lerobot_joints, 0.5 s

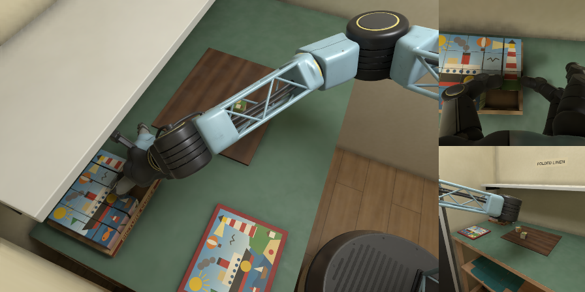R joints 26 107 85 96 -145 70 158, 874 278 55, 64 10 -76, 18 -98 2, 32, tips 0 -29 157, 30 111 167, 0 26 160, -30 111 168. Torso joints 614. Camera 482 459 738, 29 -45 -84, -83 -56 1
{"j1.pos": 26.0, "j2.pos": 107.3, "j3.pos": 85.1, "j4.pos": 95.6, "j5.pos": -145.3, "j6.pos": 69.9, "j7.pos": 158.1, "grip.pos": 21, "thumb_x.pos": 0.0, "thumb_y.pos": -29.4, "thumb_z.pos": 156.8, "index_x.pos": 30.3, "index_y.pos": 110.9, "index_z.pos": 167.4, "middle_x.pos": 0.0, "middle_y.pos": 26.3, "middle_z.pos": 160.3, "ring_x.pos": -30.3, "ring_y.pos": 110.7, "ring_z.pos": 168.0, "t1.pos": 614.4}

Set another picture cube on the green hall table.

{"j1.pos": 29.8, "j2.pos": 103.6, "j3.pos": 86.8, "j4.pos": 101.4, "j5.pos": -132.3, "j6.pos": 73.5, "j7.pos": 149.9, "grip.pos": 26, "thumb_x.pos": 0.0, "thumb_y.pos": -32.0, "thumb_z.pos": 157.9, "index_x.pos": 30.3, "index_y.pos": 121.1, "index_z.pos": 160.3, "middle_x.pos": 0.0, "middle_y.pos": 29.3, "middle_z.pos": 160.2, "ring_x.pos": -30.3, "ring_y.pos": 120.9, "ring_z.pos": 160.4, "t1.pos": 614.9}
